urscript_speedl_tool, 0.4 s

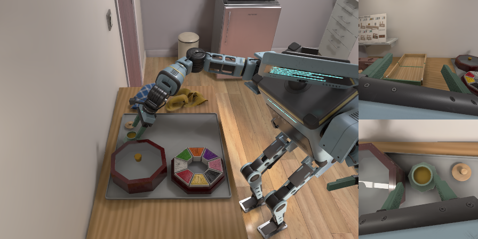R -195 879 897, -51 85 -17, -31 0 95, 68. L 412 581 347, -97 7 -21, -18 30 94, 110. Base. Camera 970, 0 67 74, 100 0 0

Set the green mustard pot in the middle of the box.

speedl(in_tool([0.004, 0.020, 0.014, 0.04, 0.01, -0.05]), a=5) # right
rq_move(98) # right
speedl(in_tool([0.000, 0.000, 0.000, 0.00, 0.00, 0.00]), a=5) # left
rq_move(0) # left
set_base([0.000, 0.000, 0.000])
